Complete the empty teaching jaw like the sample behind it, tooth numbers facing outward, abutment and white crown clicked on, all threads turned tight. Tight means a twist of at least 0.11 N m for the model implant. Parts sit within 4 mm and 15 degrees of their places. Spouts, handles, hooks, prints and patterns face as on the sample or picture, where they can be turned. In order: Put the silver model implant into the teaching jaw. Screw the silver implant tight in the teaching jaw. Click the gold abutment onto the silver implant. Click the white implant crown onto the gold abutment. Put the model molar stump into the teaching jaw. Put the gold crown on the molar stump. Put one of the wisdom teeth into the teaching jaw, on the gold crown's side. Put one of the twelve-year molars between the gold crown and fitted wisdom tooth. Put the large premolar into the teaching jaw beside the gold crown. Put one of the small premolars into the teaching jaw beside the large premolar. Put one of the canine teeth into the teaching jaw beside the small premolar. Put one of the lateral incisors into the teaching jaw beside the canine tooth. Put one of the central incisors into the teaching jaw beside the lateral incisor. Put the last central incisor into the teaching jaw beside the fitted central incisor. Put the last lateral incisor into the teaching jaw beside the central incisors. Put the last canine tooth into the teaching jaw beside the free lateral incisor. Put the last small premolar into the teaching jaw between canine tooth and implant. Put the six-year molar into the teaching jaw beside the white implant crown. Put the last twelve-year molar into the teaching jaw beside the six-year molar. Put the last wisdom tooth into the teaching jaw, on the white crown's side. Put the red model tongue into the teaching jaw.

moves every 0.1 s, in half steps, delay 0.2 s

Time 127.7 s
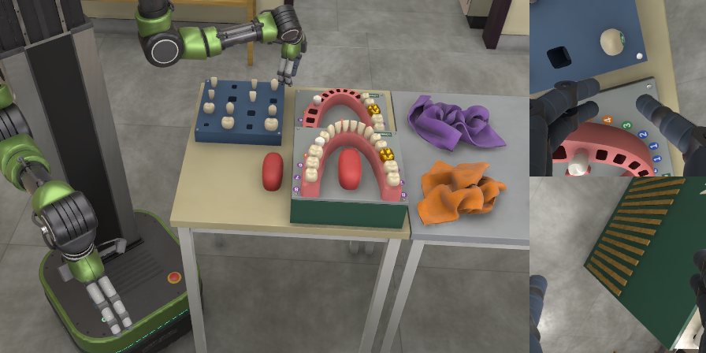C546 R428750401532585458552447433126t500425646i512574647m488574647e366704481 L521771623498600500539500592033t500525645i512476647m488476647e437711577

L487538505
hold
hold
L498500501
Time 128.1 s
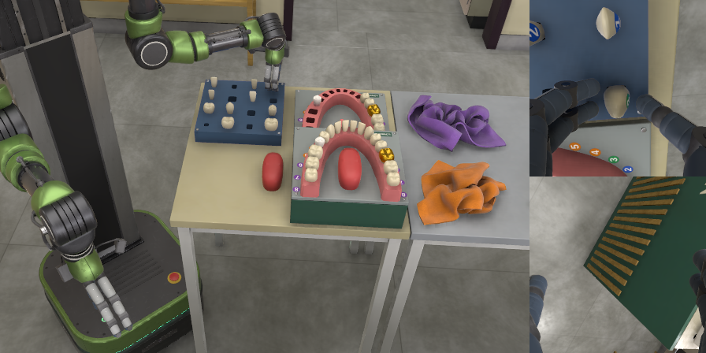C546 R428750401532585458552447433126t500425646i512574647m488574647e367704481 L512778625500600499526501597033t500525645i512476647m488476647e430711574

hold
Lt500497500i500504500m500504500
L496502501t500496500i500505500m500505500
Lm500505500
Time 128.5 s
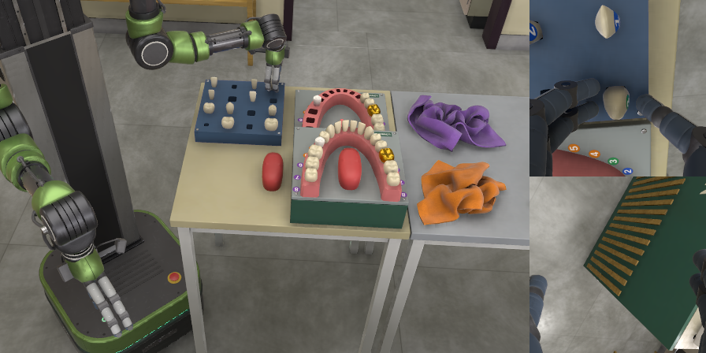C546 R428750401532585458552447433126t500425646i512574647m488574647e366704481 L512778625500600500526500597033t500525645i512476647m488476647e430711574

L499502503t500496500i500505500m500505500
L499500503t500496500i500505500m500505500
Lt500496500i500505500m500505500
Lt500496500i500505500m500505500
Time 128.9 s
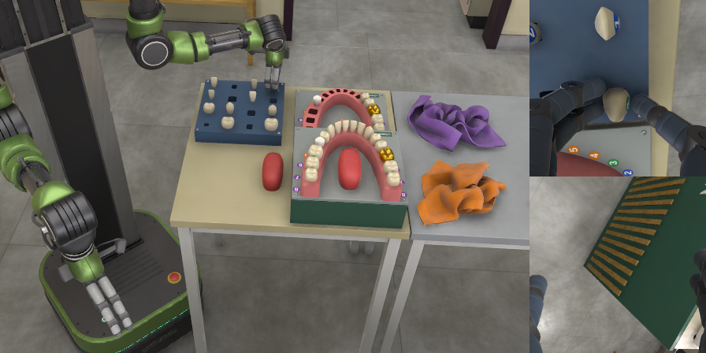C546 R428750401532585458552447433126t500425646i512574647m488574647e366704481 L512779625500600500526500597022t500521645i512481647m488481647e430711574

Lt500501500i500505500m500501500
L498500501t500497499i500503499m500503499
Lt500491497i500507497m500508497
Lt500486495i500509496m500511496
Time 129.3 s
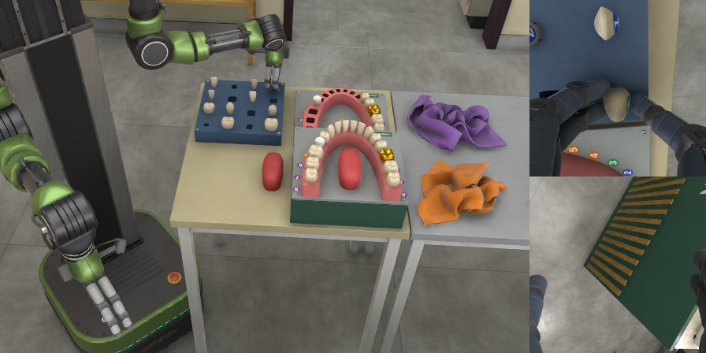C546 R428750401532585458552447433126t500425646i512574647m488574647e366704481 L512779625500600500526500597018t500519645i512485647m488484647e430711574

L499496503t500489496i500507497m500508497
L498492501i500508497m500509497
L498480501
L498466501
L498440501t500489496m500510496
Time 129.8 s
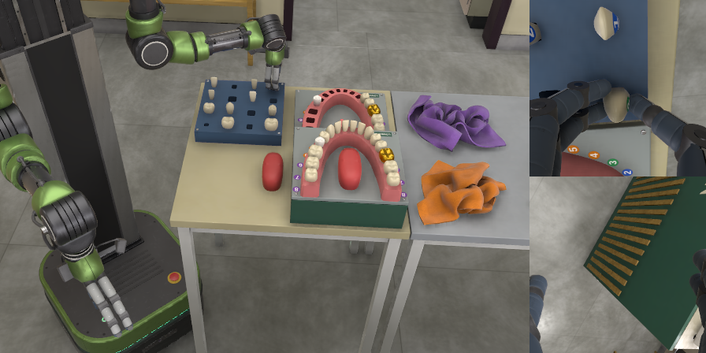C546 R428750401532585458552447433126t500425646i512574647m488574647e366704481 L512779625500600500526500597015t500517645i512486646m488485647e430711574

L506420500500504500500
L547420490500520500500i500509497
L592436479500540500500
L629458471500552500500t500488495m500511496
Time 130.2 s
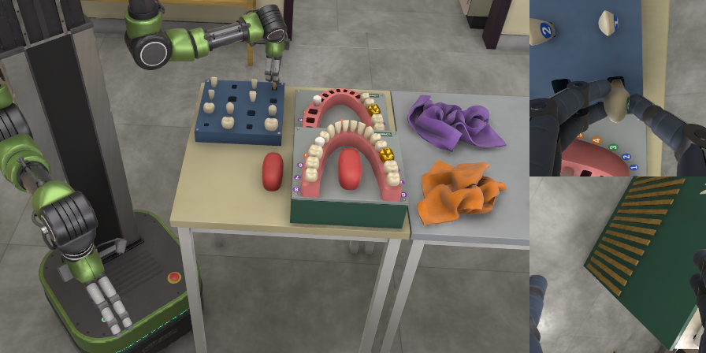C546 R428750401532585458552447433126t500425646i512574647m488574647e366704481 L513769625500600500526500597015t500517645i512486646m488485647e429711574

L645476467500556500500
L652486467499558498500t500487495i500510496
L652490467499558498500t500486494i500512495m500513495
L652490467499558498500
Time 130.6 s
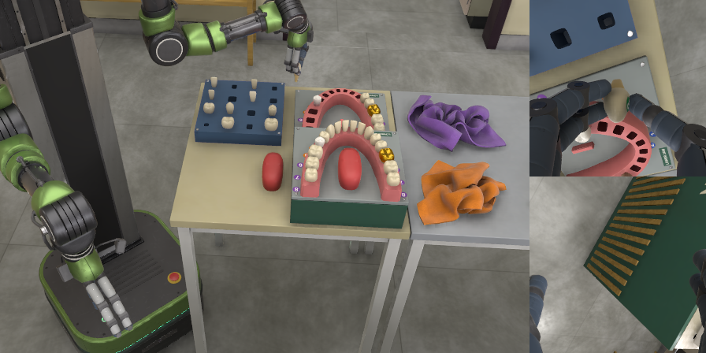C546 R428750401532585458552447433126t500425646i512574647m488574647e366704481 L532761621499600500551500586014t500517645i512486646m488485646e442710578

L649492466499558498500
L639500467499554498500
L619510472499548498500
L578524482499532498500
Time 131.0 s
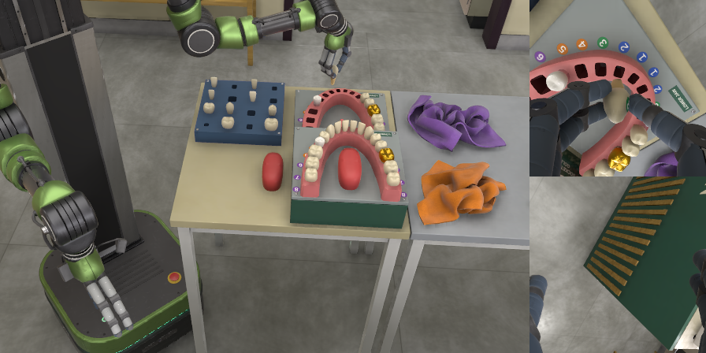C546 R428750402532585458552447433126t500425646i512574647m488574647e366704481 L557760615499600500576500566014t500516644i512486646m488485646e463706583

L539536491
L510530499499506496500
hold
L496502501
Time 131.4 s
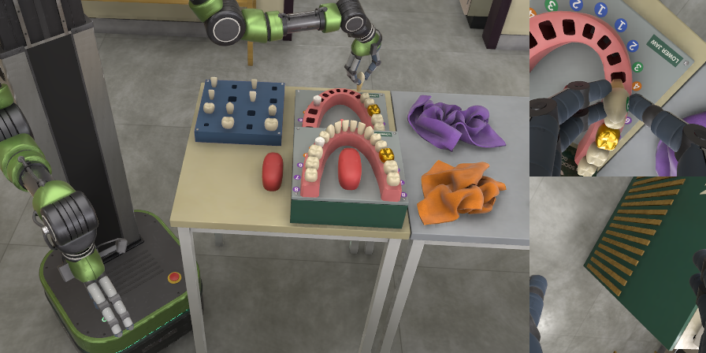C546 R428750402532585458552447433126t500425646i512574647m488574647e366704481 L577763611499600500590501543014t500516644i512486646m488485646e477699585

hold
hold
L498512501499500503500
L498524501
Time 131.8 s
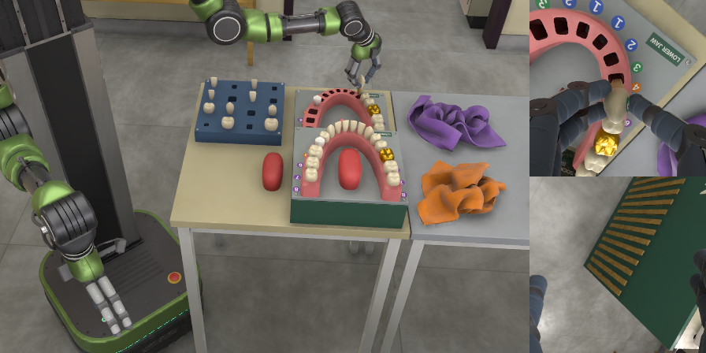C546 R428750402532585458552447433126t500425646i512574647m488574647e366704481 L577766611500600500591500542014t500516644i512486646m488485646e477699585

L498534501499500503500
L496536499
L496536499
L496536501
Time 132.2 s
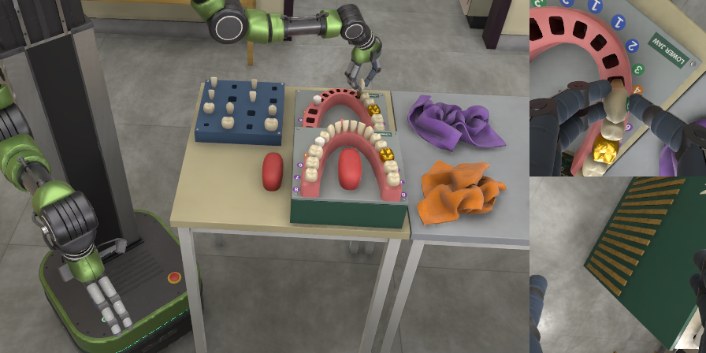C546 R428750402532585458552447433126t500425646i512574647m488574647e366704481 L577769611499600499591501542014t500516644i512486646m488485646e478699585

L496534501
L496536499
L496526499
hold
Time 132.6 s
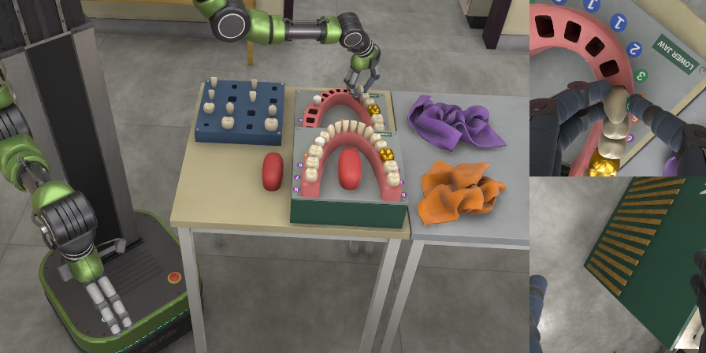C546 R428750401532585458552447433126t500425646i512574647m488574647e366704481 L577775611499600499591501542014t500516644i512486646m488485646e480698586

L494518500
hold
hold
L494508500t500493498i500506498m500507498
L494500500t500501500i500501500m500501500
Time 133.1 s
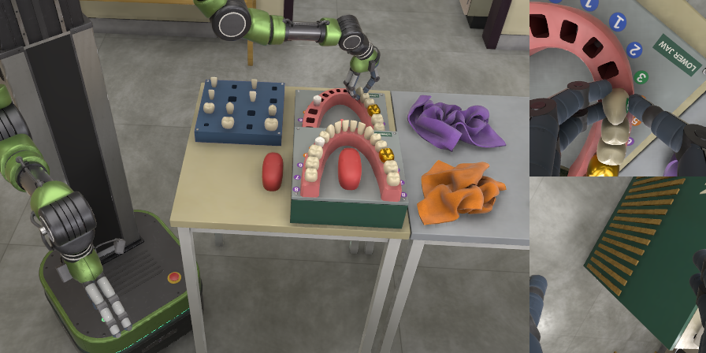C546 R427750401532585458552447433126t500425646i512574647m488574647e366704481 L577777611500600499591501542013t500516644i512486646m488485646e481697586

L496498499t500501500i500499500m500499500
L496492501499498503500t500502500i500497500m500497500
L492470501500494500500t500503500i500496500m500496500
L484442501500490500500
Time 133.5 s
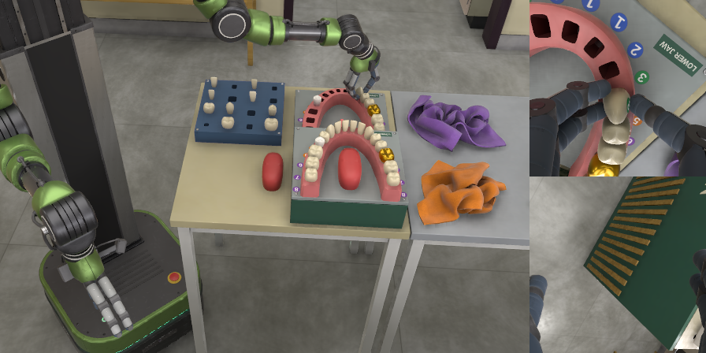C546 R428750401532585458552447433126t500425646i512574647m488574647e366704481 L577776611499600499591501542017t500518644i512485646m488484646e480698586

L449416500500482500500i500496500m500496500
L413406500500474500500i500496500
L371426500500468500500t500502501
L346456500500466500500m500498500
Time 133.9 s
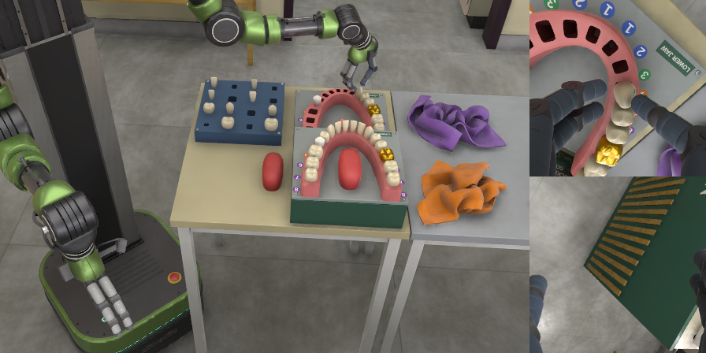C546 R428750402532585458552447433126t500425646i512574647m488574647e366704481 L573766611499600499587502549024t500521644i512481646m488480646e476700585

L330486499500466500500t500502501i500498500
L327502500500466500500i500499501
L325510501501466502500
L325514501501466502500
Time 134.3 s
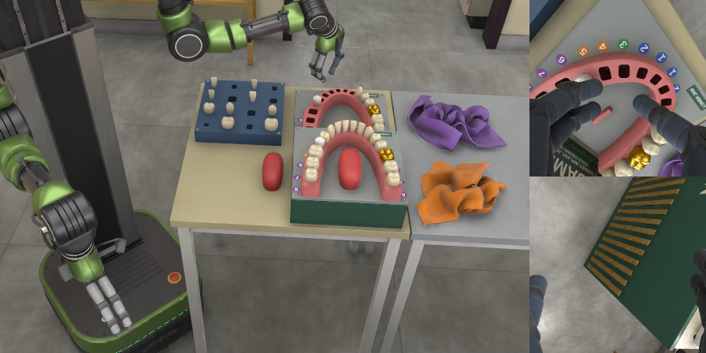C546 R428750402532585458552447433126t500425646i512574647m488574647e366704481 L546759610500600499575501566028t500523645i512478646m488478646e452709580

L327522500501466502500
L333534500501466502500
L353556502501468502500
L380576501503470501500
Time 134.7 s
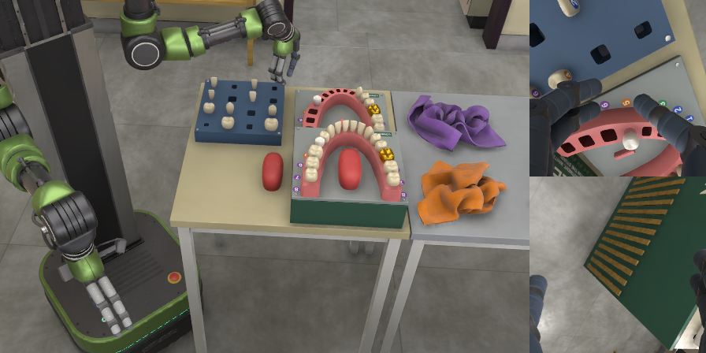C546 R428750401532585458552447433126t500425646i512574647m488574647e366704481 L516762610500600499560501580028t500523645i512478647m488477646e425710573

L422580501502478499500
L460570501500486500500
L487544500
hold
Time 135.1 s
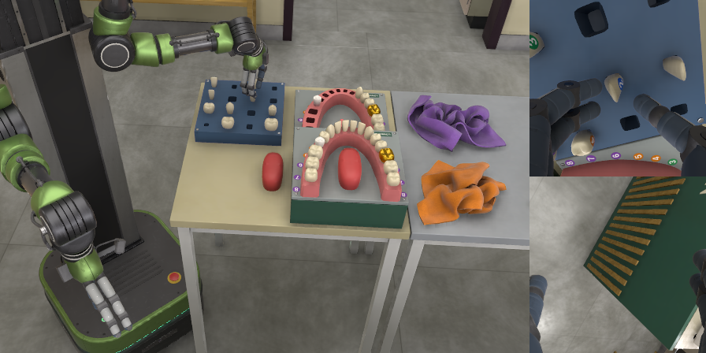C546 R428750401532585458552447433126t500425646i512574647m488574647e367704481 L496774610501600500546500589029t500523645i512478647m488477646e408707566

hold
L499500503
hold
Lt500497500i500505499m500503500
